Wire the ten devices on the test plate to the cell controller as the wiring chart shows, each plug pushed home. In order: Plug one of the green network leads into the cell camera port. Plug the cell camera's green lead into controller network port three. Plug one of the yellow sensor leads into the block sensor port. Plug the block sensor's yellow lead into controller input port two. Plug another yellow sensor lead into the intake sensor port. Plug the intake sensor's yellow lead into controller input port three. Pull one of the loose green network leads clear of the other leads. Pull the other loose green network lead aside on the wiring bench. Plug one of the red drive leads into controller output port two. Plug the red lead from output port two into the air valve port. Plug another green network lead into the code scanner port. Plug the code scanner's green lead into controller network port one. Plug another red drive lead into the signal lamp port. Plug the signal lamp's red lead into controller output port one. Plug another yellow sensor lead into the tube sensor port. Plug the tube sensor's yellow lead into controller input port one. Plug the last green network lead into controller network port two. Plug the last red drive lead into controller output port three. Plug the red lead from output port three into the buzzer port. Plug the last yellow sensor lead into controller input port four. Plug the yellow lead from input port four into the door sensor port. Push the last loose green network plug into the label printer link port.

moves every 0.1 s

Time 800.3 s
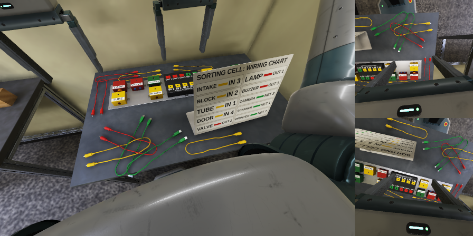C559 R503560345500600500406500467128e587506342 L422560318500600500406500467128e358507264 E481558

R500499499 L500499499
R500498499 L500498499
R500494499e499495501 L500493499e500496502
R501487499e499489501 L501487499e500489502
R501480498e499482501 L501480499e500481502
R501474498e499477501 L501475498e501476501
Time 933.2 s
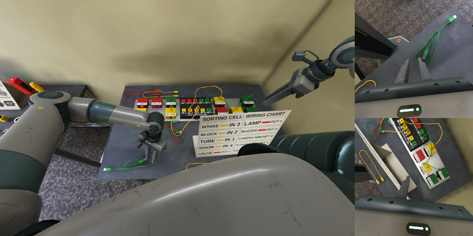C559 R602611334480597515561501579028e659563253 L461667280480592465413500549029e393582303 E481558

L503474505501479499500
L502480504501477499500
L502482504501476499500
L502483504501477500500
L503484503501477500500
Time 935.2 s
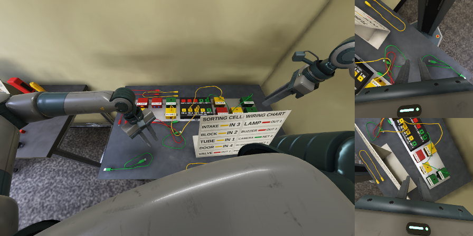C559 R602611334480597515561501579028e659563253 L468644296524595480437500423029e370572290 E481558

L503503514501476501500
L503504514501477501500
L504505515501477501500
L504505515501477501500
L504507514501476501500e502505500
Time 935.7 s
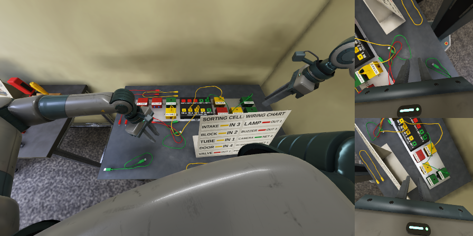C559 R602611334480597515561501579028e659563253 L470646303528596490467500406029e369575289 E481558

L503508513501476501500e503506500
L503509513501476501500e502509499
L503509512501477501500
L503509512501477502500
L503510511501477502500
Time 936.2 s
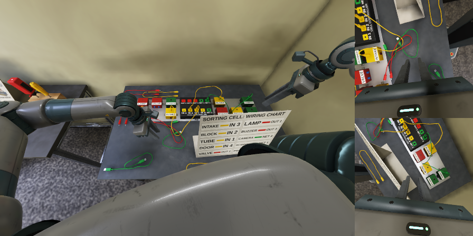C559 R602611334480597515561501579028e659563253 L471650309527596500501500400029e370578289 E481558

L502512510500476502500
L502513510500476501500
L502515510500477501500
L502520510500481501500
L502523510500485501500
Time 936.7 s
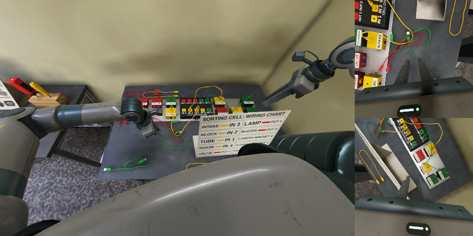C559 R602611334480597515561501579028e659563253 L472657314524597508534499406029e374586288 E481558

L502518507501491501500
hold
hold
L499500499
hold
hold
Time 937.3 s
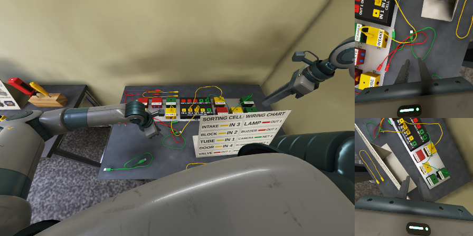C559 R602611334480597515561501579028e659563253 L473661315523597510539500408029e375590288 E481558

hold
L507508503499500500494
L515517508499499501500
L521525511498497503500
L521528511498496505500e534514517
